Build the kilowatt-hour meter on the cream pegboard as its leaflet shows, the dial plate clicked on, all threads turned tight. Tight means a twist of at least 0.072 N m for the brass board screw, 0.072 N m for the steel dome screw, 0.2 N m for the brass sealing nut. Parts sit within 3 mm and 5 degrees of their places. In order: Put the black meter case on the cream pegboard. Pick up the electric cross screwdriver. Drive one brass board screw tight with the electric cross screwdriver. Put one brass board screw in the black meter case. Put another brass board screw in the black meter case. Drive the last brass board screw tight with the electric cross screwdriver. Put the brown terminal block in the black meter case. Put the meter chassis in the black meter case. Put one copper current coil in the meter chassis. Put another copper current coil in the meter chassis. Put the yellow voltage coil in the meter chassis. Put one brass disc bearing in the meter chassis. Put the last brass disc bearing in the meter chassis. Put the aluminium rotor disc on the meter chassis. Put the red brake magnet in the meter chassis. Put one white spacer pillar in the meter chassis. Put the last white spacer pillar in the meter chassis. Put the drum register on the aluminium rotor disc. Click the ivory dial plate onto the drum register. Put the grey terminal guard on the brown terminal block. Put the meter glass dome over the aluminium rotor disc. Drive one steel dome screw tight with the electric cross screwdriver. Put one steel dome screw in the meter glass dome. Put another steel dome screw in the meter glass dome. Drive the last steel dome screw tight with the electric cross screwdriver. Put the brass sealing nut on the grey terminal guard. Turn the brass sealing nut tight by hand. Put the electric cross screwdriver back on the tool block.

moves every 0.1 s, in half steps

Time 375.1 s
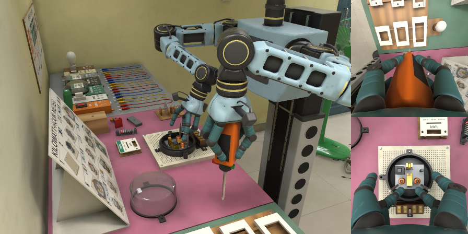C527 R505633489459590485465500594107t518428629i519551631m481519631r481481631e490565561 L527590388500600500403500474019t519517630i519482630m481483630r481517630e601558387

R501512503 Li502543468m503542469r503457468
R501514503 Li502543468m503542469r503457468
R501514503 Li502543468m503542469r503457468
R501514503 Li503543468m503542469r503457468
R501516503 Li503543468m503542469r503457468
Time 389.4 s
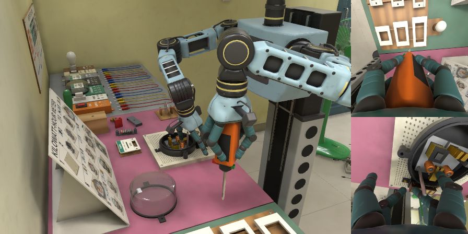C527 R517639479524595520439499579112t518428629i519561633m481513631r481486631e495575544 L527590388500600500403500474019t519517630i519482630m481483630r481517630e601558387

R511502505 Li502543468m503542469r503457468
R511502505498500499500 Li502543468m503542469r503457468
Li502543468m503542469r503457468
Li502543468m503542469r503457468
Li502543468m503542469r503457468
Li502543468m503542469r503457468
Li502543468m503542469r502457468
Li502543468m503542469r502457468
R502500504 Li502543468m503542469r502457468
R502496504 Li502543468m503542469r502457468
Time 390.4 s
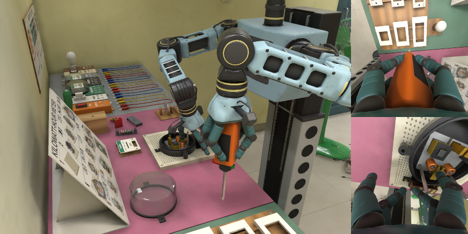C527 R518639480524595520439499579112t518428629i519561633m481513631r481486631e495575544 L527590388500600500403500474019t519517630i519482630m481483630r481517630e601558387

R502490504 Li502543468m503542469r502457468
R502482504 Li502543468m503542469r502457468
R499476504498502503500 Li502543468m503542469r502457468
R493478510491508513500 Li502543468m503542469r502457468
R486482517483514525500 Li502543468m503542469r502457468
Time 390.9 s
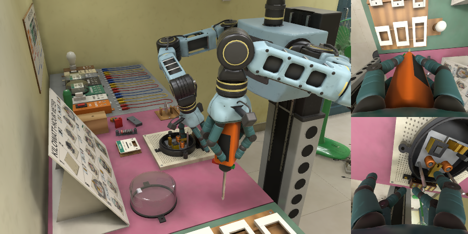C527 R518636480523596518440500580112t518428629i519557634m481513631r481486631e494573546 L527590388500600500403500474019t519517630i519482630m481483630r481517630e601558387

R478486521477520533500 Li502543468m503542469r502457468
R477488523477522537500 Li502543468m503542469r502457468
R477488523477522537500 Li502543468m503542469r502457468
R478490521477522537500 Li502543468m503542469r502457468
R478494524477520540500 Li502543468m503542469r502457468
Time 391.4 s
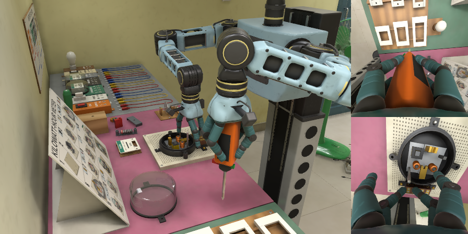C527 R514634483503600503450499587112t518428629i519557634m481513631r481486631e491569556 L527590388500600500403500474019t519517630i519482630m481483630r481517630e601558387

R479496527478520543500 Li502543468m503542469r502457468
R478498528478518546500 Li502543468m503542469r502457468
R478502528480518547500 Li502543468m503542469r502457468
R476508525480514547500 Li502543468m503542469r502457468
R477512518483510542500 Li502543468m503542469r502457468
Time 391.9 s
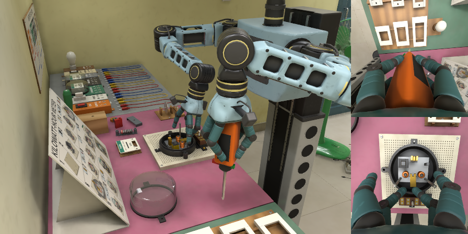C527 R507634488471595488463500593112t518428629i519557634m481513631r481486631e490566561 L527590388500600500403500474019t519517630i519482630m481483630r481517630e601558387

R485510511488506531500 Li502543468m503542469r502457468
Li502543468m503542469r502457468
R499502504 Li502543468m503542469r502457468
R502500504499500502500 Li502543468m503542469r502457468
Li502543468m503542469r502457468
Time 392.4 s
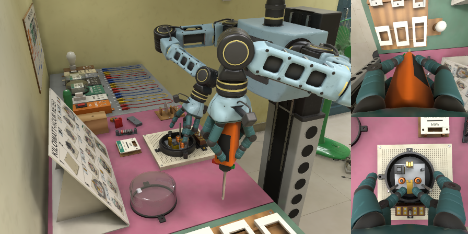C527 R505635489458589484465500594112t518428629i519557634m481513631r481486631e490566561 L527590388500600500403500474019t519517630i519482630m481483630r481517630e601558387

Li502543468m503542469r502457468
Rm500505500r500496500 Li502543468m503542469r502457468
Li502543468m503542469r502457468
Rr500496500 Li502543468m503542469r502457468
Rm500505500r500496500 Li502543468m503542469r502457468
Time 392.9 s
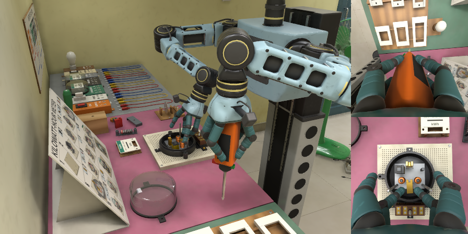C527 R505635489458590484465501594112t518428629i519557634m481518631r481482631e490566561 L527590388500600500403500474019t519517630i519482630m481483630r481517630e601558387

Li502543468m503542469r502457468
Li502543468m503542469r502457468
Li502543468m503542469r502457468
Rr500499500 Li502543468m503542469r502457468
Li502543468m503542469r502457468
Li502543468m503542469r502457468
Li502543468m503542469r502457468
Li502543468m503542469r502457468
Li502543468m503542469r502457468
Li502543468m503542469r502457468
Li502543468m503542469r502457468
R501502503 Li502543468m503542469r502457468
R499512502 Li502543468m503542469r502457468
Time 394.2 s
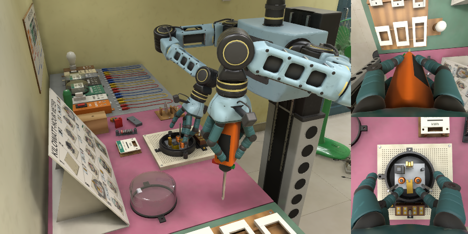C527 R505636489458590484465501594112t518428629i519557634m481521631r481479631e490566561 L527590388500600500403500474019t519517630i519482630m481483630r481517630e601558387

R498522503 Li502543468m503542469r502457468
R499528502 Li502543468m503542469r502457468
R501526503 Li502543468m502542469r502457468
R501520503 Li502543467m502542469r502457468
R501514503 Li502543468m502542469r502457468
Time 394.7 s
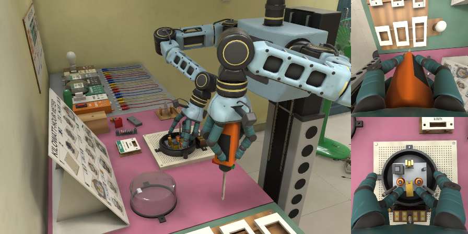C527 R505640489458590484465501594112t518428629i519557634m481521631r481479631e491569561 L527590388500600500403500474019t519517630i519482630m481483630r481517630e601558387

R501508503 Li502543468m502542469r502457468
Li502543468m502542469r502457468
Li502543468m502542469r502457468
Li502543468m502542469r502457468
Li502543468m502542469r502457468
Li502543468m502542469r502457468
Rm500498501r500502501 Li502543468m502542469r502457468
Rr500503500 Li502543468m502542469r502457468
Rm500498501r500503500 Li502543468m502542469r502457468
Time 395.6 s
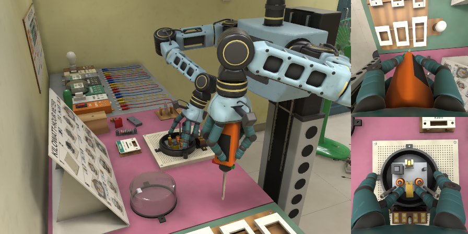C527 R505641489458590484465501594112t518428629i519557634m481519632r481481631e491569561 L527590388500600500403500474019t519517630i519482630m481483630r481517630e601558387

Rm500496500r500504500 Li502543468m502542469r502457468
Rm500496500r500504500 Li502543468m502542469r502457468
Rm500496499r500504499 Li502543468m502542469r502457468
Rm500496499r500505499 Li502543468m502542469r502457468
Rm500495499 Li502543468m502542469r502457468
Rr500504499 Li502543468m502542469r502457468
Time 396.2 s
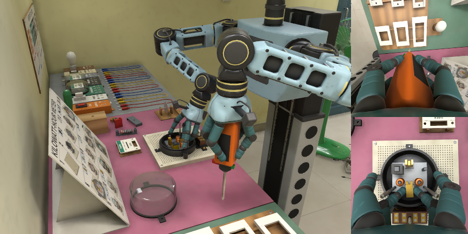C527 R505641489458590484465501594112t518428629i519557634m481515631r481485631e491569561 L527590388500600500403500474019t519517630i519482630m481483630r481517630e601558387

Rr500504499 Li502543468m502542469r502457468
Li502543468m502542469r502457468
Li502543468m502542469r502457468
Li502543468m502542469r502457468
Li502543468m502542469r502457468
Li502543468m502542469r502457468
Li502543468m502542469r502457468
Li502543468m502542469r502457468
Li502543468m502542469r502457468
R501496503 Li502543468m502542469r502457468
R501494503 Li502543468m502542469r502457468
R501488503 Li502543468m502542469r502457468
R501484503 Li502543468m502542469r502457468
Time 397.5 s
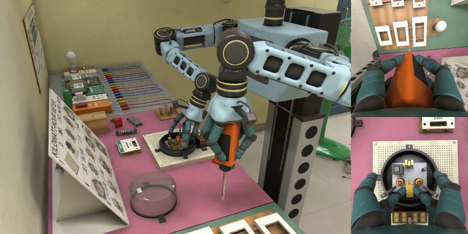C527 R505641489459590484465501594112t518428629i519557634m481515631r481486631e491569561 L527590388500600500403500474019t519517630i519482630m481483630r481517630e601558387

R501480503 Li502543468m502542469r502457468
R501478503 Li502543468m502542469r502457468
Li502543468m502542469r502457468
Li502543468m502542469r502457468
R503496502 Li502543468m502542469r502457468
